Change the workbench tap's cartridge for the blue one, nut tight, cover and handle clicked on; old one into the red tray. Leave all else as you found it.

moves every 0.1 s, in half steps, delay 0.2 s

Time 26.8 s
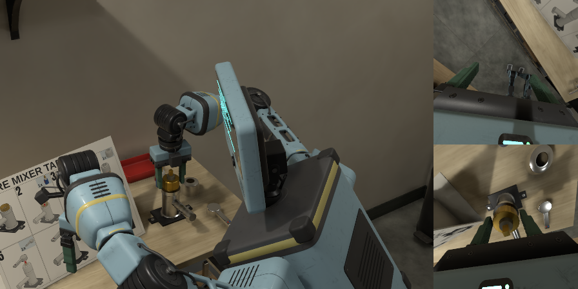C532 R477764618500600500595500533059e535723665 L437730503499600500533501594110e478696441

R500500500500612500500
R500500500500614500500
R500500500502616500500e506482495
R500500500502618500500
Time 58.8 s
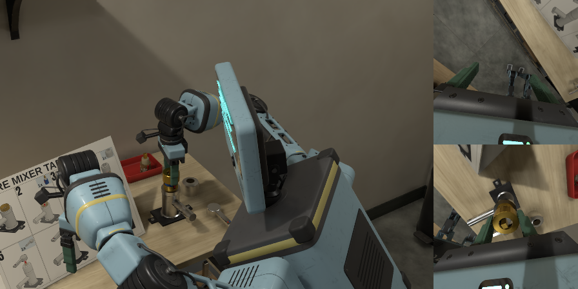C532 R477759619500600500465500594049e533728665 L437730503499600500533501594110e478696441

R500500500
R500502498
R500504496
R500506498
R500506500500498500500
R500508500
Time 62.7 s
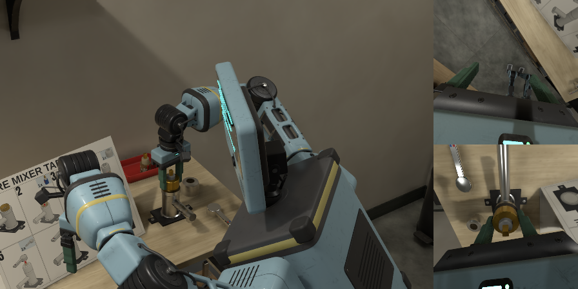C532 R477764618500600500420500439049e539712662 L437730502499600500533501594110e478696441

R498502500500598500500e498500500
R498502500500578500500e493518507
R498502500500544500500
hold
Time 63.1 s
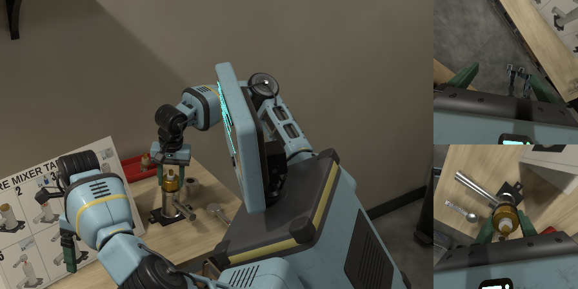C532 R477764618500600500402500517049e540709661 L437730503499600500533501594110e478696441

hold
hold
R500500500500500500500
hold
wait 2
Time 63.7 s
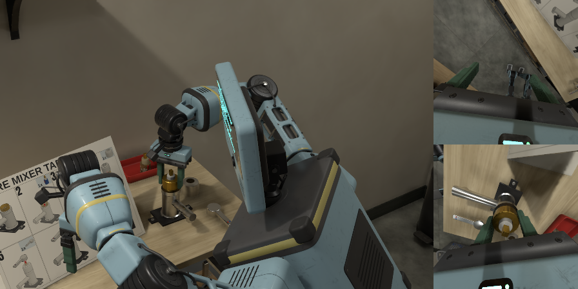C532 R477764618500600500407500536049e540711662 L437730503499600500533501594110e478696441

R500500500500454500510e492518505
R498502500500406498500
R498502500500388498500
R498502500500384500500
R498502500500382500500e494516505
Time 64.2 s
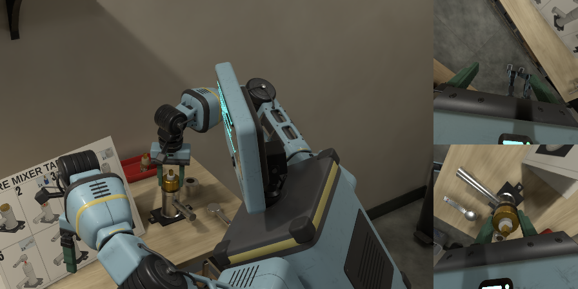C532 R477764618500600500400500492049e538714663 L437730503499600500533501594110e478696441

R500502500500382498500
R502498500500382498500
R500500500498382500500e496516504
R500500500498382500500
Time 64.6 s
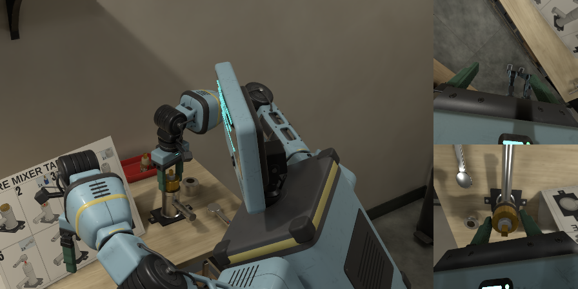C532 R477764618500600500443501418059e537718664 L437730503499600500533501594110e478696441

R500500500500382500500
R500502500500382500500
R500500500500382500500e494512501
R500500500500382500500
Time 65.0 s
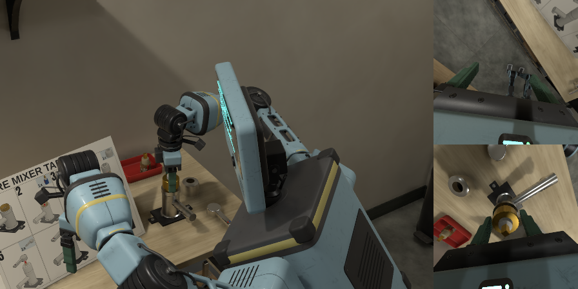C532 R477764618500600500529500404059e536722665 L437730503499600500533501594110e478696441

R500500500498382500500
R500502500498384500500e496516502
R500500500500384500500
R500500500500382500500
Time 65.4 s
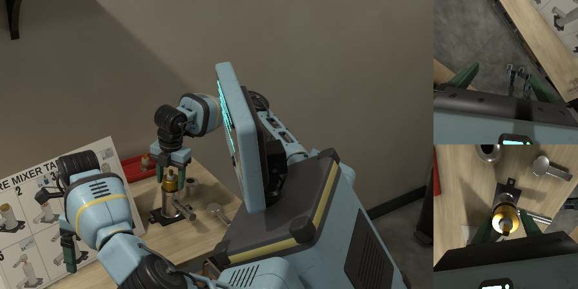C532 R477764618500600500593500463059e535726666 L437730503499600500533501594110e478696441

R500500500500382500500e496510500
R500500500500382500500
R500500498500384500500
R500502500500386500500e494512499
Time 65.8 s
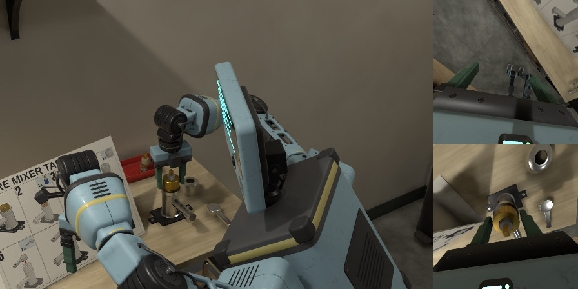C532 R477764618500600500587500549059e534729666 L437730503499600500533501594110e478696441

R500500500500398500460
R500500500500436500460e500500500
R500500500500480500460e504488500
R500500498500524500490e510478501
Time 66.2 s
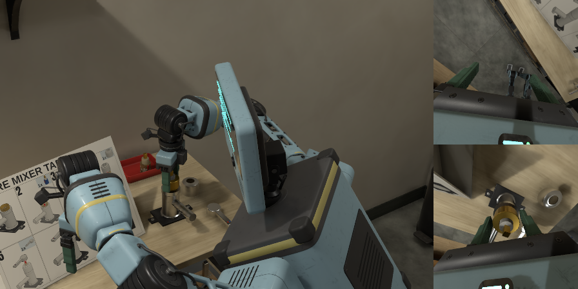C532 R477764618500600500526500596051e533732666 L437730503499600500533501594110e478696441

R500500498500558500490
R500500498500588500490
R500500498500606500500e504484498
R500500498500614500500
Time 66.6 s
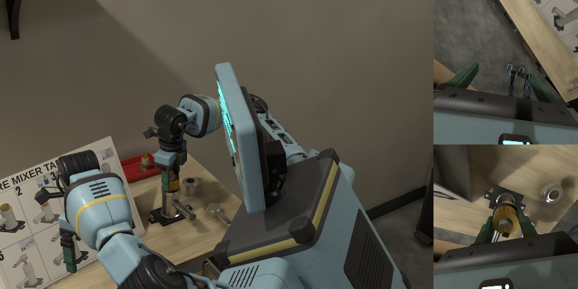C532 R477764619500600500549500587049e534728666 L437730503499600500533501594110e478696441

R498500498500616500500
R498500498500614500500e502484496
R498500498500614500500
R498500498500610500500
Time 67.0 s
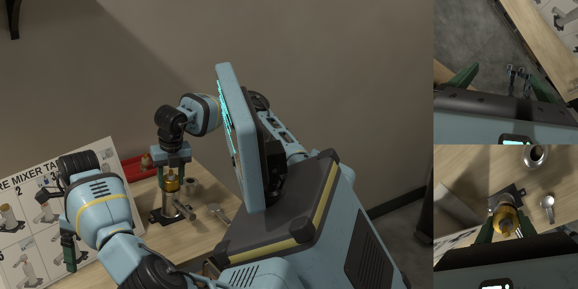C532 R477764618500600500598500519049e535726666 L437730503499600500533501594110e478696441

R498500498502606500500
R498500498502608500500
R498500498500612500500
R498500498500614500500e506480495
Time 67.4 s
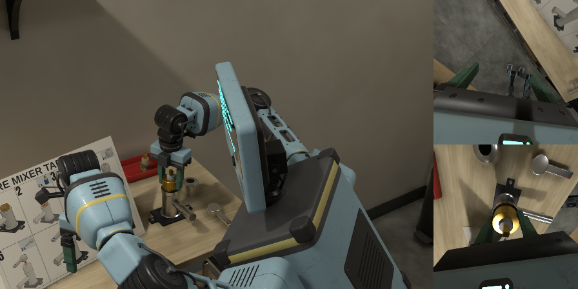C532 R477764618500600500581500441049e536723665 L437730503499600500533501594110e478696441

R498500498502616500500
R498500498502614500500
R498500500500614500500
R498500500500614500500e503480494
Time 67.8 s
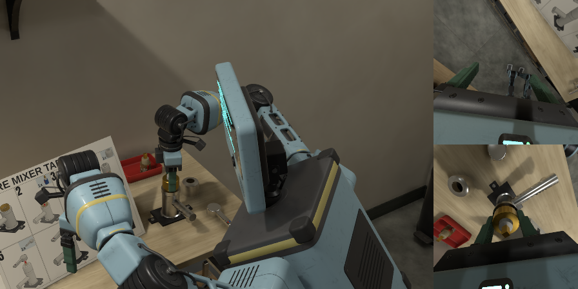C532 R477764618500600500508500400049e537720665 L437730503499600500533501594110e478696441

R498500500502616498500
R498500500502614498500
R498500500502614500500e503480492
R498500500500614500500
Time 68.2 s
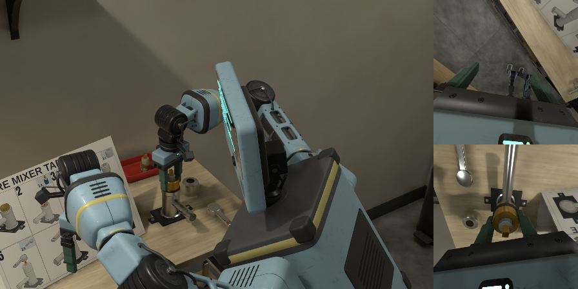C532 R477764618500600500429500429049e538716664 L437730503499600500533501594110e478696441

R498500500500614498500
R498500500500600498500e498496496
R498500500500580498500e494508501
R500500500500548498500
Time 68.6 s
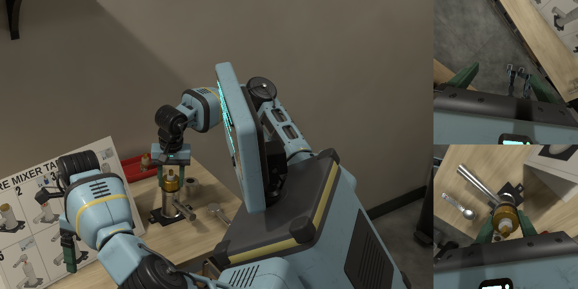C532 R477764618500600500400500507049e539713663 L437730503499600500533501594110e478696441

R500500500500518498500
hold
hold
R498498500500454498510
